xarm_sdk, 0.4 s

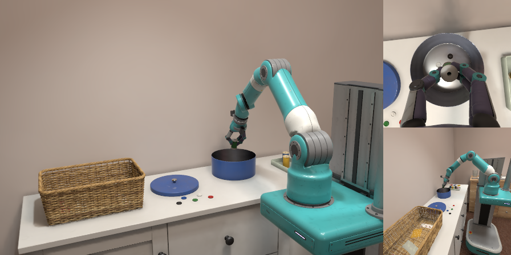R 24 -549 143, -3 -49 -87, -100 6 0, 9, tips 0 -10 121, 10 12 122, -10 14 122. Camera 770 859 593, -35 -91 -23, -93 37 -3
arm.set_servo_cartesian([24.4, -549.0, 142.8, -179.8, -29.4, -93.7])
arm.set_gripper_position(71)
arm.move_thumb(0.0, -10.3, 121.4)
arm.move_index(9.7, 12.3, 122.1)
arm.move_middle(-9.7, 13.6, 122.4)

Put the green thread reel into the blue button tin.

arm.set_servo_cartesian([42.0, -577.1, 91.1, -180.0, -29.1, -92.0])
arm.set_gripper_position(0)
arm.move_thumb(0.0, -1.9, 118.1)
arm.move_index(9.7, 6.8, 120.2)
arm.move_middle(-9.7, 4.1, 118.7)
